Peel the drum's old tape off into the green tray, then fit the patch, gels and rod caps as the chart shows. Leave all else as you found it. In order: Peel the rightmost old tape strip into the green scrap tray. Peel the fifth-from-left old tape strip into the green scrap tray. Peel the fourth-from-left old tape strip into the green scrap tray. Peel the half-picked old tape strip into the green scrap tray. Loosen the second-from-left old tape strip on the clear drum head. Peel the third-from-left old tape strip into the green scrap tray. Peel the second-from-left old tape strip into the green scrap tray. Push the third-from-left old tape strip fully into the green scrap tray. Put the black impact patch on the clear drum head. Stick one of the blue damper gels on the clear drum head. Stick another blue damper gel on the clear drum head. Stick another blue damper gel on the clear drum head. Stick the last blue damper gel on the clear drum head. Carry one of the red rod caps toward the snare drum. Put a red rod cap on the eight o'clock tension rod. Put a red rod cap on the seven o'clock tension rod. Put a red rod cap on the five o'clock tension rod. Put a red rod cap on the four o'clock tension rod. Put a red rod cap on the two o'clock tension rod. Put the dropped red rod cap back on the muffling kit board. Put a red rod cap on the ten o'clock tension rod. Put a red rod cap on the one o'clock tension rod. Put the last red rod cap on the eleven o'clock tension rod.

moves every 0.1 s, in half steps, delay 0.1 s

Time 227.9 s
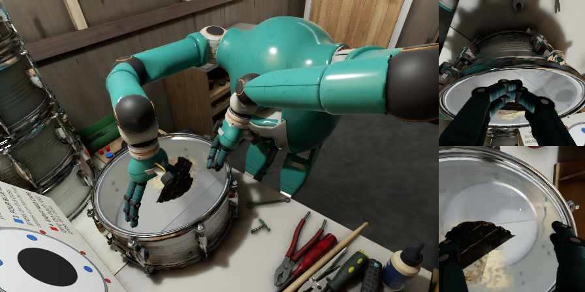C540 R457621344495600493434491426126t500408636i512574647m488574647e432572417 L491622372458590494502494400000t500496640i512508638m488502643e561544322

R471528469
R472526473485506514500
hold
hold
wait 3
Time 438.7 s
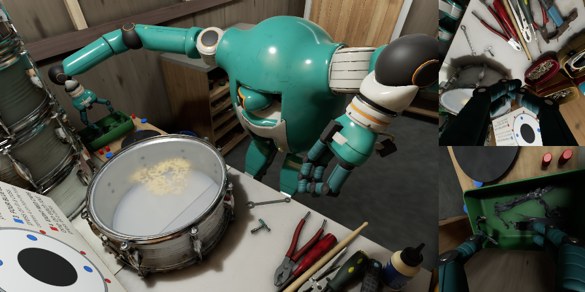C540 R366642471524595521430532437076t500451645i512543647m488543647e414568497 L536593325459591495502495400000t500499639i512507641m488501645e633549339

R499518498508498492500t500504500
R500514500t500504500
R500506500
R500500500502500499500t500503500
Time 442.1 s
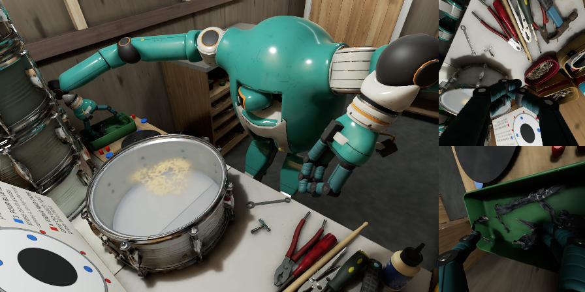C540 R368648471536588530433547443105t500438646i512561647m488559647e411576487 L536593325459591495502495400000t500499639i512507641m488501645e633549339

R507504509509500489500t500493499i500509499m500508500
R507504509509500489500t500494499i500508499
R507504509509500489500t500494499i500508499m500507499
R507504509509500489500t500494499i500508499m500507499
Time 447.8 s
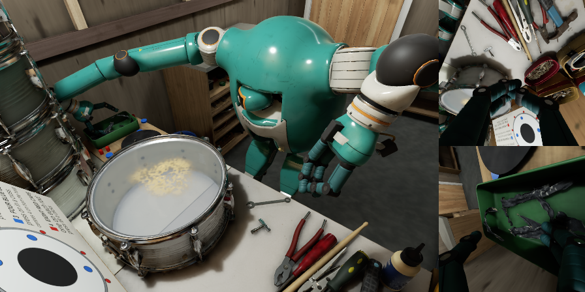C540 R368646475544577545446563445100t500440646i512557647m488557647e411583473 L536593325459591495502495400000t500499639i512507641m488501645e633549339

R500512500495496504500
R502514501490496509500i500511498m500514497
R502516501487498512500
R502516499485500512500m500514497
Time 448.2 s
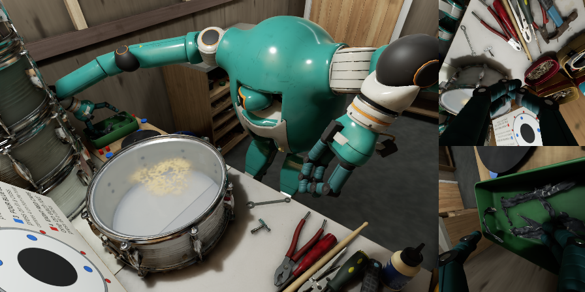C540 R368647475540581543444559441101t500440646i512559647m488558647e411580480 L536593325459591495502495400000t500499639i512507641m488501645e633549339

R502516499485500512500
R502518499485500514500
R502518499483502515500
R502518499483502515500
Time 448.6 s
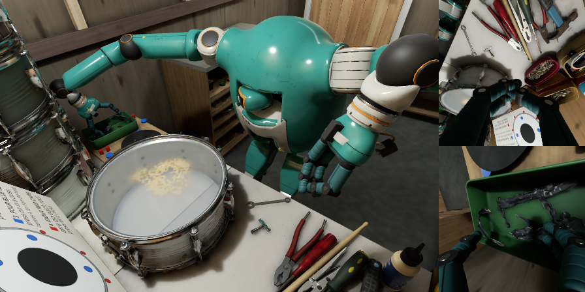C540 R369649476531589533438545435103t500440646i512560646m488559647e413574493 L536593325459591495502495400000t500499639i512507641m488501645e633549339

R501518498485502512500i500508498
R501516498485502512500
R501516496487502512500i500506499
R501516496489502511500
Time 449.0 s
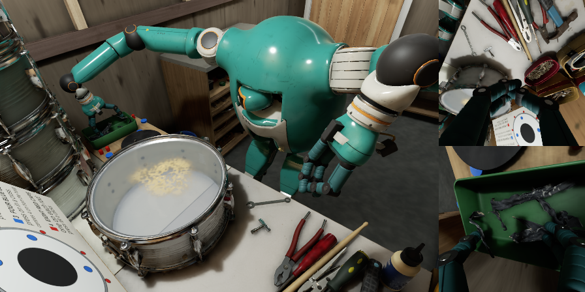C540 R370651476521595521433530432105t500440646i512563646m488559647e416568503 L536593325459591495502495400000t500499639i512507641m488501645e633549339

R499514496490500509500i500502500
R499512496491500507500i500500501
Ri500499500
Ri500498500m500511497
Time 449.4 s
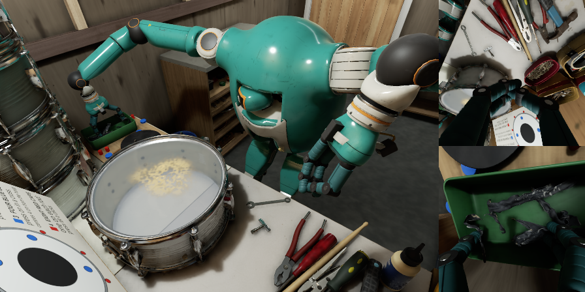C540 R370653476513598514430519431106t500440646i512565646m488560646e418565508 L536593325459591495502495400000t500499639i512507641m488501645e633549339

Ri500497500
Ri500497500m500508498
Ri500496501m500507499
hold
Ri500497501m500506499
Ri500497501m500505499
R499504496505498495500t500499500i500499501m500507499
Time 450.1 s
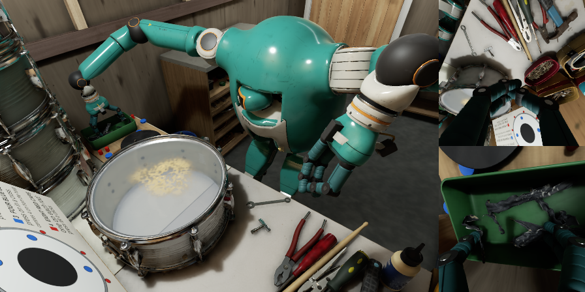C540 R370653476513598513430518431105t500439646i512560646m488562646e418564508 L536593325459591495502495400000t500499639i512507641m488501645e633549339

R499498496513498486500
R497494497518500481500t500497500i500502501m500509499e477526453
R496494495521500478500t500497500i500502500
R498494494521498480500t500496500i500504500m500510499
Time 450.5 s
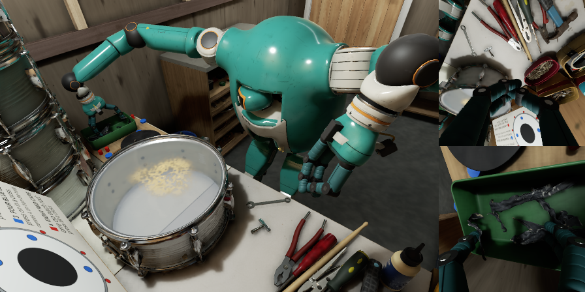C540 R369651476521595521432530433109t500438646i512562647m488564646e416567503 L536593325459591495502495400000t500499639i512507641m488501645e633549339

R499496496518498481500t500497500
R501500498512500484500t500496500i500505500m500511498
R504504499508500492500i500503500
R504508501505498495500i500501500
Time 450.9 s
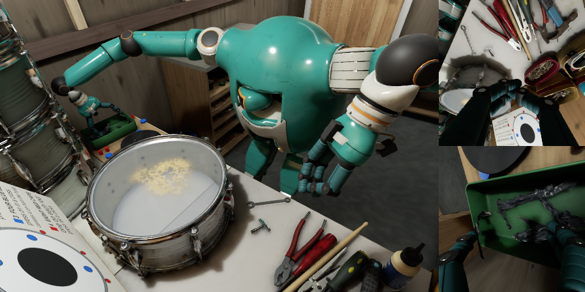C540 R369648475531590531436543437118t500433646i512567647m488568647e413572494 L536593325459591495502495400000t500499639i512507641m488501645e633549339

Rm500507498
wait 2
R501508498t500501500m500501500
R499508496t500508502i500494501m500494502
R499510496t500519503i500486503m500485503
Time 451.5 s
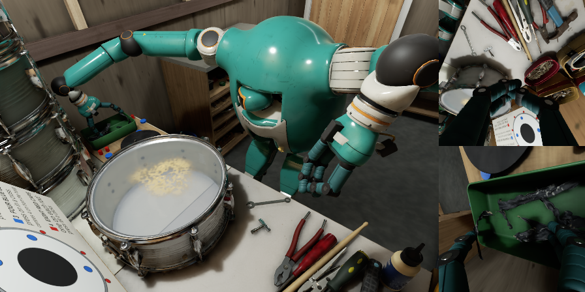C540 R369648476531590531436544437119t500432646i512567647m488569646e413572494 L536593325459591495502495400000t500499639i512507641m488501645e633549339

R499510496t500522503i500483503m500483503
R499510498t500498498i500499499m500497499
R502510499t500491497i500503497m500498499
R502510499t500491497i500504497m500498499
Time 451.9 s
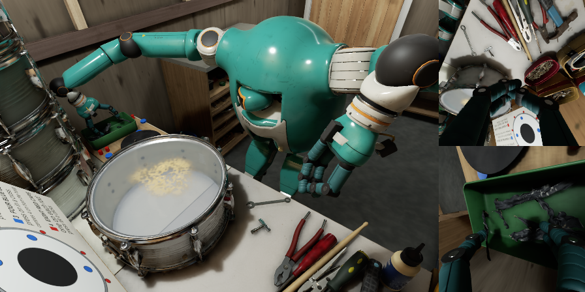C540 R368648474531590531436544436092t500449648i512554649m488561648e412573492 L536593325459591495502495400000t500499639i512507641m488501645e633549339

R499510498t500500499i500499499m500495500
R499510498501500498500t500505500i500497500m500494501
R499510498t500507500i500496500
R499510498t500516501i500489501m500488502
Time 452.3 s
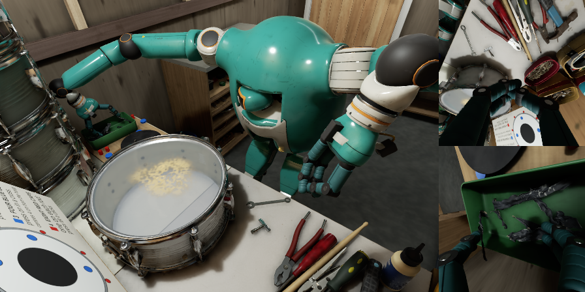C540 R368649474530590531436543436099t500442646i512556647m488558646e412574491 L536593325459591495502495400000t500499639i512507641m488501645e633549339

R499510498t500502500i500496500m500494501
R499510498t500499499i500497499m500495500
R502510499t500496499i500498499m500495500
R502510499t500501499m500494500
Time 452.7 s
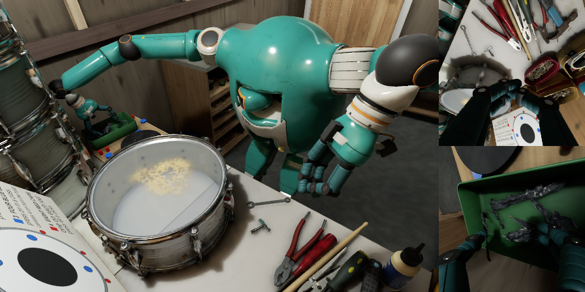C540 R367650473530590531436543436086t500448646i512549647m488553646e412575490 L536593325459591495502495400000t500499639i512507641m488501645e633549339

R499510498t500504500i500496500m500494501
R499510498t500505500i500497500m500493501
R499510498t500504500i500496500m500493501
R502510499t500503500m500494501
